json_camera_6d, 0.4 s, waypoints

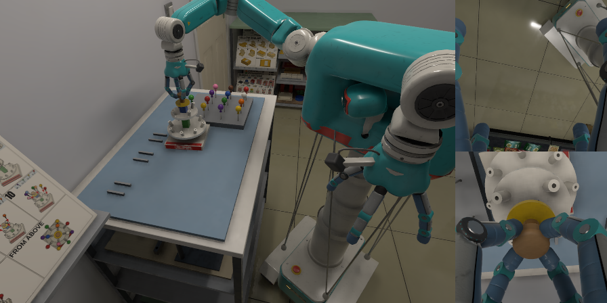R -166 -204 898, 4 76 64, -91 30 -30, 24, tips 0 -19 122, 19 0 122, 0 19 122, -18 0 121. L 240 94 415, 4 76 64, -70 -44 57, 126, tips 0 73 123, 73 0 123, 0 -73 123, -73 0 123. Base. Camera 1473, -4 -76 -64
{"right": {"position": [-0.166, -0.204, 0.898], "rotation": [0.417, 0.574, -0.705, -0.908, 0.296, -0.297], "gripper": 0.024, "thumb": [0.000, -0.019, 0.122], "index": [0.019, 0.000, 0.122], "middle": [0.000, 0.019, 0.122], "ring": [-0.018, 0.000, 0.121]}, "left": {"position": [0.240, 0.094, 0.415], "rotation": [-0.715, 0.472, -0.516, -0.698, -0.441, 0.565], "gripper": 0.126, "thumb": [0.000, 0.073, 0.123], "index": [0.073, 0.000, 0.123], "middle": [0.000, -0.073, 0.123], "ring": [-0.073, 0.000, 0.123]}, "base": [0.000, 0.000, 0.000]}

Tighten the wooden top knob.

{"right": {"position": [-0.166, -0.204, 0.898], "rotation": [-0.369, 0.612, -0.700, -0.929, -0.208, 0.307], "gripper": 0.009, "thumb": [0.000, 0.000, 0.111], "index": [-0.008, 0.000, 0.104], "middle": [0.000, -0.009, 0.105], "ring": [0.008, 0.000, 0.105]}, "left": {"position": [0.240, 0.094, 0.415], "rotation": [-0.715, 0.471, -0.516, -0.698, -0.441, 0.565], "gripper": 0.126, "thumb": [0.000, 0.073, 0.123], "index": [0.073, 0.000, 0.123], "middle": [0.000, -0.073, 0.123], "ring": [-0.073, 0.000, 0.123]}, "base": [0.000, 0.000, 0.000]}
